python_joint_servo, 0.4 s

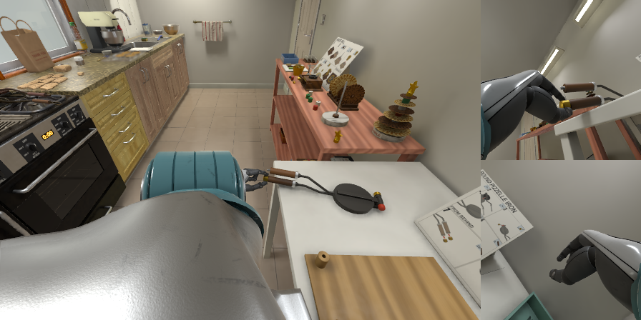R joints 51 24 -8 111 30 -80 8, 624 -241 290, 49 11 -87, 84 19 50, 12, tips 15 28 124, 15 67 126, 6 44 74. L joints 2 8 80 64 129 -77 -102, 282 599 22, 97 12 -21, -16 -29 -94, 8, tips 17 -31 124, 15 -63 125, 7 -45 63. Torso joints 276. Base. Head 80 39. Camera 96 84 543, 14 77 -62, 98 -18 0
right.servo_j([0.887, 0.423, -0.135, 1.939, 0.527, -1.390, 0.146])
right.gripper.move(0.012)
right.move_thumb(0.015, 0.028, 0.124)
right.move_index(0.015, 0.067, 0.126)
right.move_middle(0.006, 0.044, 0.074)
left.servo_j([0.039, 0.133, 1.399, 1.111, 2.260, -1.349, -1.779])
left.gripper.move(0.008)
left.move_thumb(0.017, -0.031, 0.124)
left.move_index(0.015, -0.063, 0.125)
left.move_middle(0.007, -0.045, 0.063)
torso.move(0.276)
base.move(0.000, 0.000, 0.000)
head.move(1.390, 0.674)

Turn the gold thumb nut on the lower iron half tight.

right.move_thumb(0.015, 0.028, 0.125)
right.move_index(0.016, 0.067, 0.126)
left.servo_j([0.086, 0.207, 1.420, 0.930, 2.298, -1.523, -1.962])
left.gripper.move(0.000)
left.move_thumb(0.016, -0.043, 0.121)
left.move_index(0.017, -0.050, 0.121)
head.move(1.389, 0.675)
